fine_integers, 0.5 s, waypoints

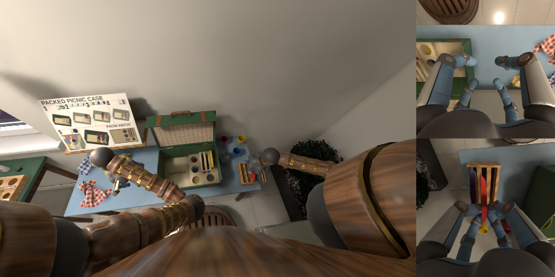R 398 -345 204, 18 -1 -98, 74 66 13, 7, tips 0 -13 177, 14 1 178, 1 13 178, -11 -1 179. L 389 375 298, 0 0 -100, -71 71 0, 65, tips 0 42 179, 42 0 179, 0 -42 179, -42 0 179. Base. Camera 103 -12 1083, 53 -7 -84, -13 -99 0
39778,-34503,20407,12225,27113,996,677,0,-1295,17750,1379,106,17827,115,1342,17848,-1087,-126,17876,38883,37452,29811,12064,-29006,-81,6487,0,4223,17877,4194,1,17895,-2,-4224,17895,-4227,0,17893,0,0,0

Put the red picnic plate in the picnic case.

42355,-30717,32898,12169,27157,978,0,0,-701,17418,291,-128,17231,-222,255,17252,27,6,17262,38898,37462,29808,12063,-29003,-63,6542,0,4239,17879,4229,1,17921,-1,-4272,17922,-4275,0,17920,0,9,-1
